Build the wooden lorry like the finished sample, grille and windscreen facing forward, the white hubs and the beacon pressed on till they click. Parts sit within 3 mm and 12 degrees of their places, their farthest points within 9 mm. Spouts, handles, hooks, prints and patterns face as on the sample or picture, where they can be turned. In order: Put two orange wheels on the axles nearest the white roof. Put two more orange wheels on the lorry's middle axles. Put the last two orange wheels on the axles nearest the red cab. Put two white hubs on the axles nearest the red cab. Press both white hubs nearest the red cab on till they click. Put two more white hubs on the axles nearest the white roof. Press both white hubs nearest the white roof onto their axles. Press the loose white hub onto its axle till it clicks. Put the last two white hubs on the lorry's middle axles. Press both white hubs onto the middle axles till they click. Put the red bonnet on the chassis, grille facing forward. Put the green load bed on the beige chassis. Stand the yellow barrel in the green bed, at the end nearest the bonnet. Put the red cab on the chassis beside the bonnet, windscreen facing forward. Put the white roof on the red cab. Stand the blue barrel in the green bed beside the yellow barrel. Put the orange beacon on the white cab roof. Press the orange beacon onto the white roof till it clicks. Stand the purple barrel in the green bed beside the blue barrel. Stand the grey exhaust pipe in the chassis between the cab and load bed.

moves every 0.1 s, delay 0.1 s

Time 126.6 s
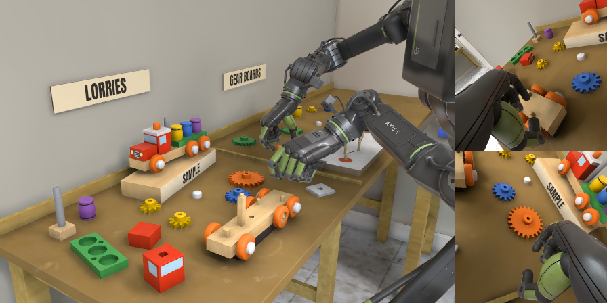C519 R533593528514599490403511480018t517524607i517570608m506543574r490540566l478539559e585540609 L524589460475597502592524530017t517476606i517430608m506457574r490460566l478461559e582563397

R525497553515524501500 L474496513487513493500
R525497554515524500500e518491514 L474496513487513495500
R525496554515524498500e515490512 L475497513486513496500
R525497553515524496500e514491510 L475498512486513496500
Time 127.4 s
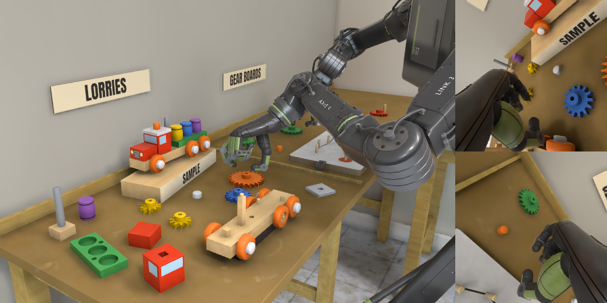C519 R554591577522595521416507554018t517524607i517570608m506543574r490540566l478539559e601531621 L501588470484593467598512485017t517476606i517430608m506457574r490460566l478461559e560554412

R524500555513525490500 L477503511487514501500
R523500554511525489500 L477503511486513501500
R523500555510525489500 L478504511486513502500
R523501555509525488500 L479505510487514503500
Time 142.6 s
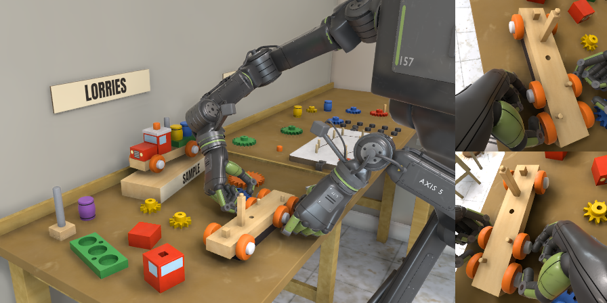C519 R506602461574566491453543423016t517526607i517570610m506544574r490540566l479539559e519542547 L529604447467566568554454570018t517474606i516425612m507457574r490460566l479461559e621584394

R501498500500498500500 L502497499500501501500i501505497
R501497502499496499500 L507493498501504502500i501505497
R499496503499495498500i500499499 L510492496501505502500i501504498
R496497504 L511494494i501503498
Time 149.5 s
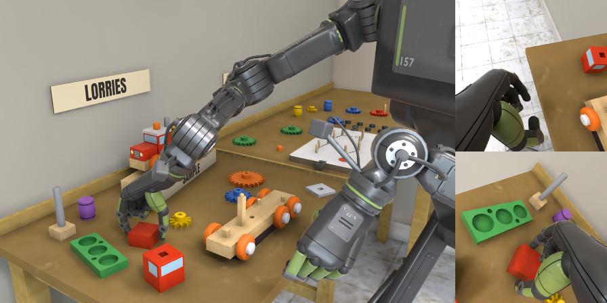C519 R455603432501600501405500530039t515510625i515583625m506544574r490540566l479539560e509543495 L521592391469579553549465580015t517474606i518432607m507457574r490460566l479461559e618571363

Ri500495500
Rt500504500i500495500
Rt500503500i500495500
Rt500503500i500495500
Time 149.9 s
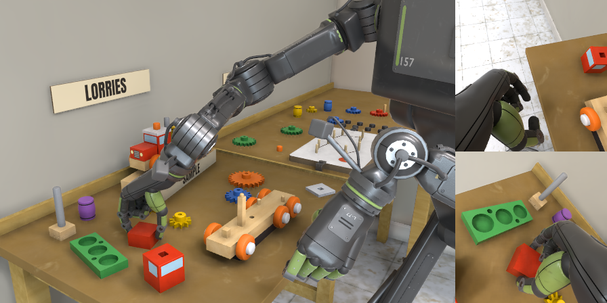C519 R455603432501600501405500530028t515517625i515577625m506544574r490540566l479539560e509543495 L521592391469579553549465580015t517474606i518432607m507457574r490460566l479461559e618571363

Rt500502500i500498500
Rt501506499i501494499m500500498r500500498l500500498
Rt501511498i501490498m500500497r500500497l501500497
Rt501511498i501490498m500500497
R501494501t501513498i501489498m500500497r500500497l501501497
R501486501t501512498m500500497r500500497
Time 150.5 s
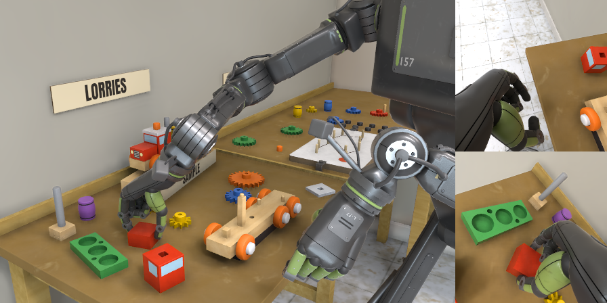C519 R455603432501600501405500530026t515519624i515575625m506544571r490540563l479539557e508543495 L521592391469579553549465580015t517474606i518432607m507457574r490460566l479461559e618571363

R501482500500495501500m500500497r500500497l500500498
R503483499500486500500m500500497r500500497l500500498e494490515
R507485499500478500500
R509485498500474500500i501488498m500500497r500501497l500501498
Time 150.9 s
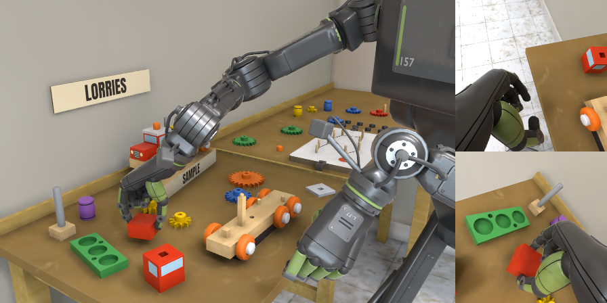C519 R455596432500600501401500516026t515519624i515575625m506544567r490540560l479540554e506539502 L521592391469579553549465580015t517474606i518432607m507457574r490460566l479461559e618571363

R512487498500472500500
R513487497500472500500m500500497l500501498
R514488496500472499500m500501498r499501498
R514488496500472499500e497490518
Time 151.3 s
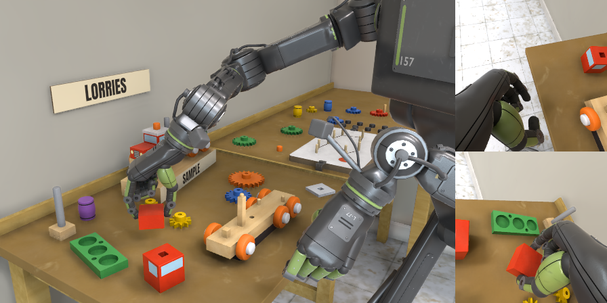C519 R460591430500600501403500474026t515519624i515575625m506544564r490541557l479541552e505537512 L521592391469579553549465580015t517474606i518432607m507457574r490460566l479461559e618571363

R514489496500472500500e497489516
R515489496500472500500e498490514
R515490496500472500500e498491511
R515491495500473500500e498491509
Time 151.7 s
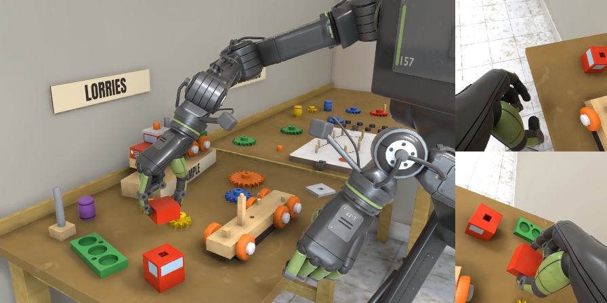C519 R466587428499600502423501436026t515519624i515575625m506545563r490542556l478541551e504532518 L521592391469579553549465580015t517474606i518432607m507457574r490460566l479461559e618571363

R516491495500473500500
R516491496500472500500
R515492496500472500500
R515493496500472500500
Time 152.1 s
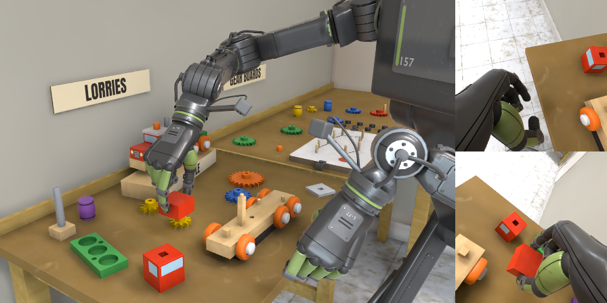C519 R472584426499600502451501413026t515519624i515575625m506545563r490542556l478541551e503530520 L521592391469579553549465580015t517474606i518432607m507457574r490460566l479461559e618571363

R516492495500472500500
R516492495500472500500
R516493495500471500500
R516494495500471500500
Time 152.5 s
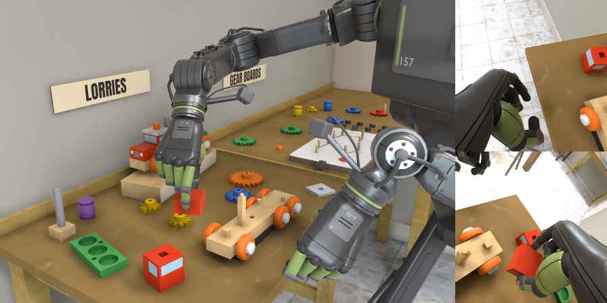C519 R479581424498600501496501400026t515519624i515575625m506545563r490542556l478541551e502528518 L521592391469579553549465580015t517474606i518432607m507457574r490460566l479461559e618571363

R517494495500472500500
R517495496501472500500
R517496495501472501500
R517497495500472501500
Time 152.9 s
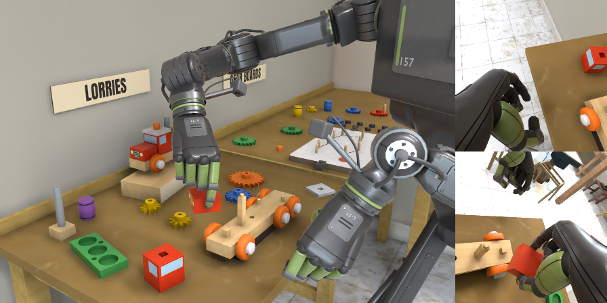C519 R486579421498600501538502408026t515519624i515575625m506545563r490542556l478541551e502529511 L521592391469579553549465580015t517474606i518432607m507457574r490460566l479461559e618571363

R517500495500472500500e500499478
R516503495500472500500e500499474
R512509496500475500500e502502475 Le499498497
R507518499500481500500
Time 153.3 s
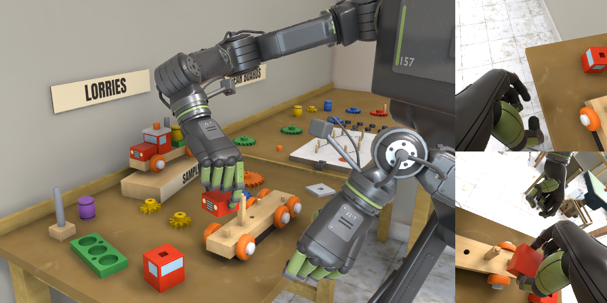C519 R493580419497600500573502432026t515519624i515575625m506545563r490542556l478541551e502529501 L521592391469579553549465580015t517474606i518432607m507457574r490460566l479461559e618571363

R503518500500489500500
R502509501t499512498r500501500l500501499
R501501501500499501500
hold
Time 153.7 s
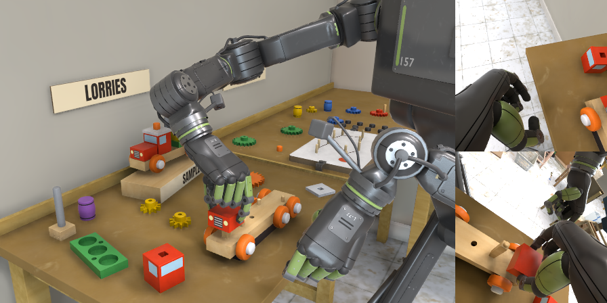C519 R494586418498600499582502443026t514519624i515575625m506545563r490542556l478542551e503531498 L521592391469579553549465580015t517474606i518432607m507457574r490460566l479461559e618571362

R501498501
hold
hold
R500503501500502499500t502512498
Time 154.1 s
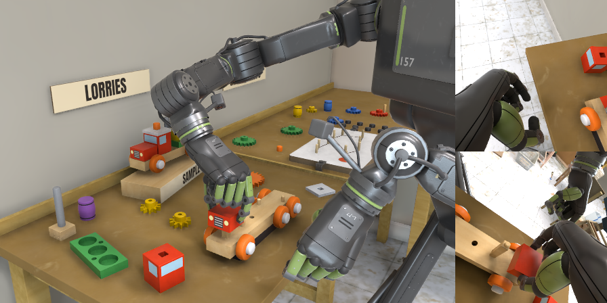C519 R494586419497600499582502443026t514519624i515575625m506545563r490543556l478542551e503531498 L521592391469579553549465580015t517474606i518432607m507457574r490460566l479461559e618571362

R500506502501503498500
R500506502
R501503501
R501502500
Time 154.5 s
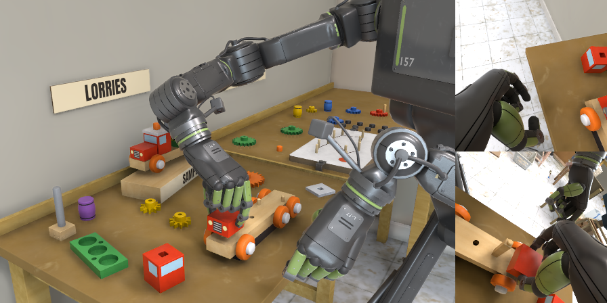C519 R494588419499600500581501441026t514519624i515575625m506545563r490543556l478542551e504533497 L521592391469579553549465580015t517474606i518432607m507457574r490460566l479461559e618571362

R501502501
R501502501
R501502501
hold
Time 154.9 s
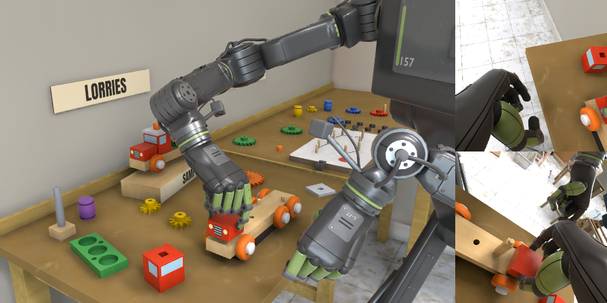C519 R494590419499600501581501441026t515519624i515575625m506545563r490543556l478542551e504533497 L521592391469579553549465580015t517474606i518432607m507457574r490460566l479461559e618571362

hold
hold
R501503500
R501507501
R501506501
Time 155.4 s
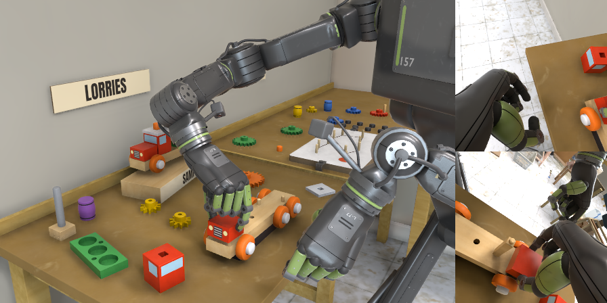C519 R494591419499600501581501441026t515519624i515575625m506545563r490543556l478542551e504534497 L521592391469579553549465580015t517474606i518432607m507457574r490460566l479461559e618571362

R500503501
hold
R501503501
hold
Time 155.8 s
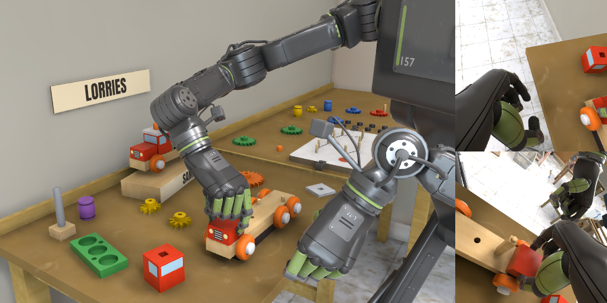C519 R494592419499600500581501441026t515519624i515575625m506545563r490543556l478542551e504534497 L521592391469579553549465580015t517474606i518432607m507457574r490460566l479461559e617571362

hold
Rt501509499i501491499
Rt500503500i500497500
Rt500499500i500501500
Rt500497500i500503500
Rt500495500i500505500
R501499501t500494500i500505500m500499505r500500503l500498504 L501499501
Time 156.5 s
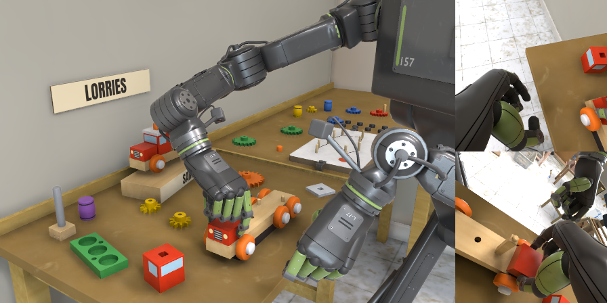C519 R494593419499600501581501441030t515516624i515577625m506545563r490543556l478542551e504535497 L521592391469579553549465580015t517474606i518432607m507457574r490460566l479461559e617571362

Rt500496500i500503500m500498507r500499504l500499503
Rt500499500m500499507r500498507l501498506
R501497501m500500506l501500503 L501499499
R501490501r500501503l500500503 L500497490498499499500
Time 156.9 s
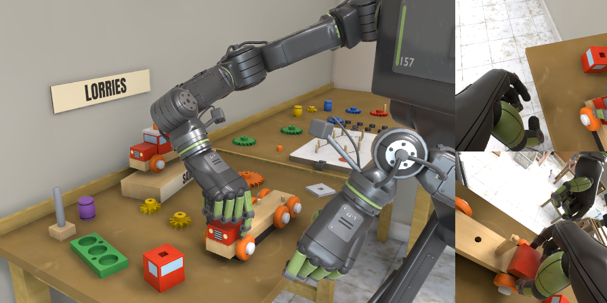C519 R494593419499600501581501441035t514512624i515581625m506543570r490541562l478540556e504535497 L521592391469579553549465580015t517474606i518432607m507457574r490460566l479461559e618571362

R500481501500502500500r500500502l500500502 L499495479495498498500
R498476506500509500500m500500501r500500502 L499493472494497497500
R497477514500517500500m500500501r500499502 L499493469494496496500
R495483523500524500500l501500501e497493542 L499492468493496496500
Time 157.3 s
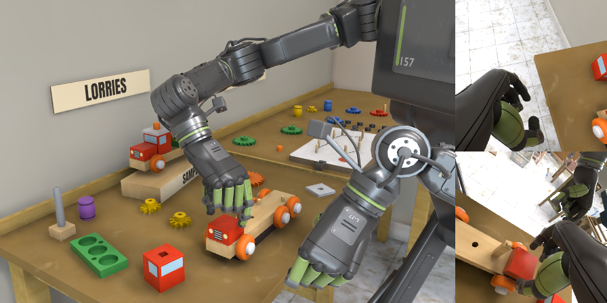C519 R493585420499600501575502433035t515512624i515581625m506543574r490541565l478540558e503532504 L521590381470583547545469584015t517474606i518432607m507457574r490460566l479461559e616568358

R492489529500528500500e500493548 L499492469493496496500
R491494532500529500500l500499501e504494549 L499492469493496496500
R492497532500529500500l500499501 L499493469494496496500
R492498531499529500500 L499493467494496496500
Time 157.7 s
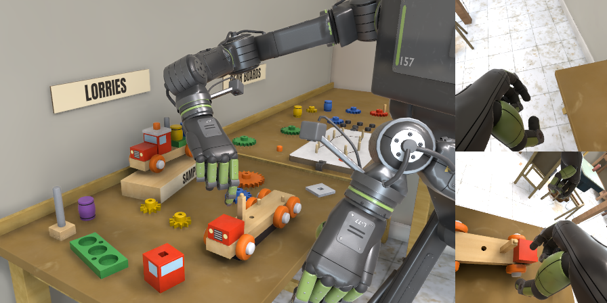C519 R490581433498600501541502409035t515512624i515581625m506543574r490540566l478539559e504529525 L520587366473589536538475589015t517474606i518432607m507457574r490460566l479461559e614563354

R491499531499529500500 L499493467494495496500
R491500531500530500500 L499493469494495495500
R492501531500530500500 L499494473494496496500
R492502531500529500500 L499496484
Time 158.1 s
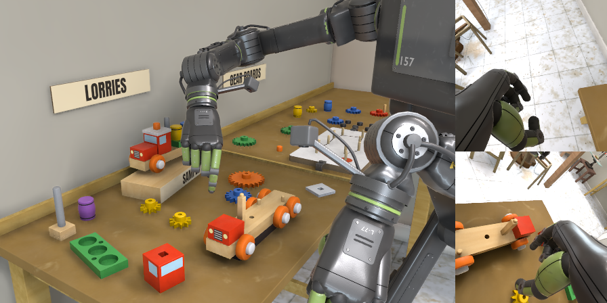C519 R485581446498600501497501400035t515512624i515581625m506543574r490540566l479539560e510526543 L520585352477594527530481593015t517474606i518432607m507457574r490460566l479461559e610559351

R492502531500529499500
R492502530500529499500
R492502527500526500500
R495501517500516500500
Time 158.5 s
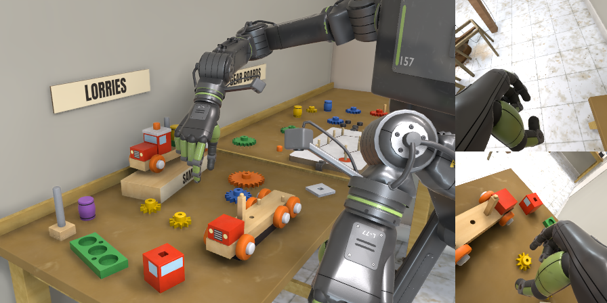C519 R482582458499600501460501408035t515512624i515581625m506543574r490540566l479539560e515525552 L519585349478594525529482594015t517474606i518432607m507457574r490460566l479461559e610559350

hold
hold
hold
hold
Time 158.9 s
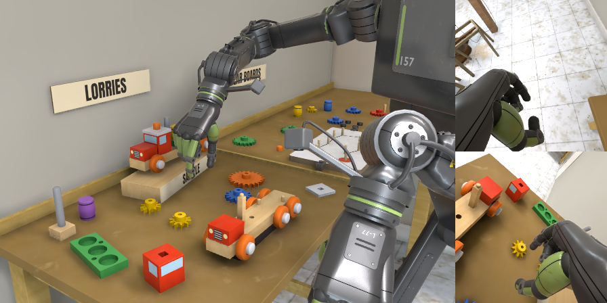C519 R480583463500600501447501415035t515512624i515581625m506543574r490540566l479539560e517525555 L519585349478594525529482594015t517474606i518432607m507457574r490460566l479461559e610559350

hold
hold
L502499501
hold
hold
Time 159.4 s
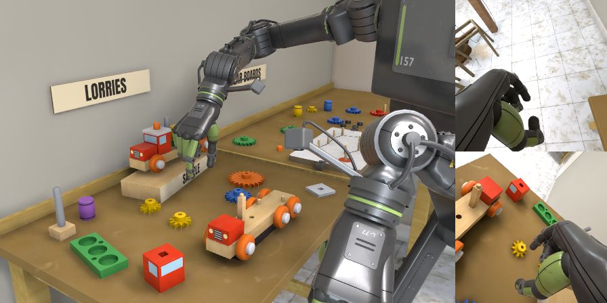C519 R480583463500600501447501415035t515512624i515581625m506543574r490540566l479539560e517525555 L520585350478594525529482594015t517474606i518432607m507457574r490460566l479461559e610559350

hold
Lt500501501i499498503
Lt501506509i498491511
Lt501519517i497477517
Lt500531515i499471513
Lt500530507i500477505
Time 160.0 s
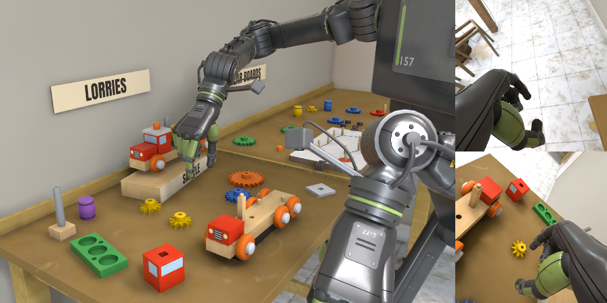C519 R480583463500600501447501415035t515512624i515581625m506543574r490540566l479539560e517525555 L520585349478594525529482594037t518487621i514414623m507457574r490460566l479461559e610559350

Lt498519500i501486499
Lt498508498
hold
hold
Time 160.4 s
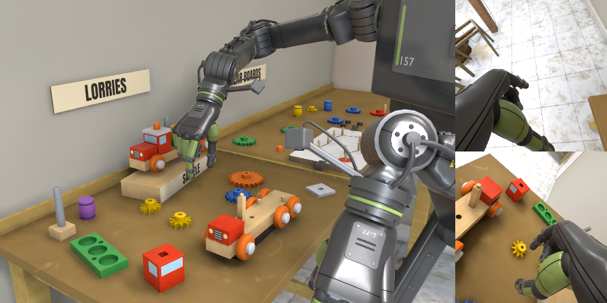C519 R480583463500600501447501415035t515512624i515581625m506543574r490540566l479539560e517525555 L520585349478594525529482594071t516512623i515395624m507457574r490460566l479461559e610559350

B500500498
B500500490
B500500478
B500500466
